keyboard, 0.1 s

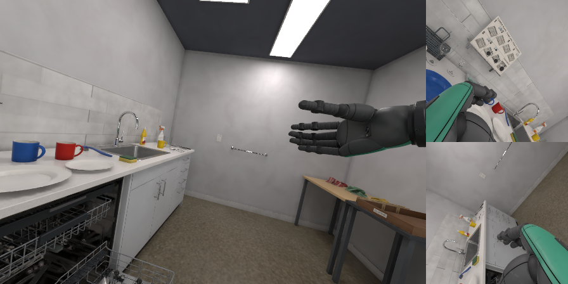R 170 -61 294, -90 1 43, 42 26 87, 96, tips 15 -12 123, 21 106 124, 4 106 125, -13 107 122, -28 104 102. L -352 -10 77, 5 -4 100, 100 4 -5, 96, tips 15 12 123, 21 -106 124, 4 -106 125, -13 -107 122, -28 -104 102. Base. Head -38 -11. Camera 1213, 1 6 100, 98 -19 0

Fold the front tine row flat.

B -3 -1 -2.9
